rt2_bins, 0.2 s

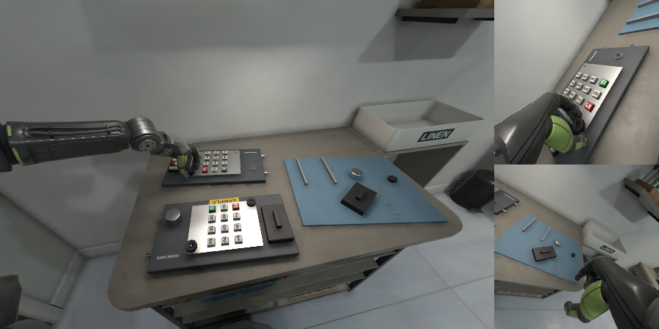R 351 -384 235, -1 0 -100, 100 0 -1, 28, tips 15 17 124, 15 77 125, 6 43 74, -10 40 66, -21 39 60. L 524 289 46, 0 0 -100, -98 22 0, 30, tips 15 -24 124, 23 -69 125, 7 -70 126, -10 -40 66, -22 -39 59. Base. Head 10 41. Camera 104 14 468, 75 14 -65, 18 -98 0

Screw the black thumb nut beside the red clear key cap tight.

0 128 128 128 128 128 128 179 128 128 128 128 128 128 128 128 128 128 128 128 128 128 128 128 128 128 128 128 186 176 128 128 128 128 128 128 128 128 128 128 128 128 128 128 128 128 128 128 128 128
